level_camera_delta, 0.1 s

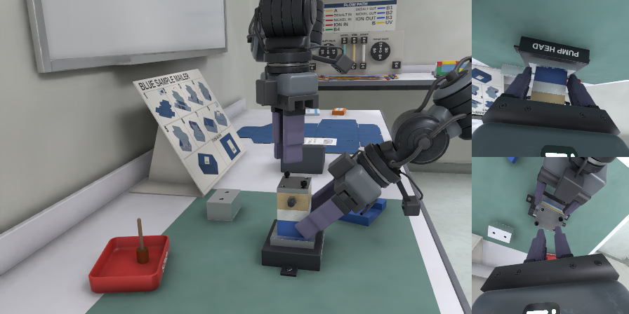R 75 167 625, 0 100 0, 36 0 -93, 21. L 109 278 625, -72 67 19, -26 0 -97, 72. Camera 340, -1 27 96, 100 4 0

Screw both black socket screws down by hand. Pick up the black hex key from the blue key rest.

R500500500 L515487497
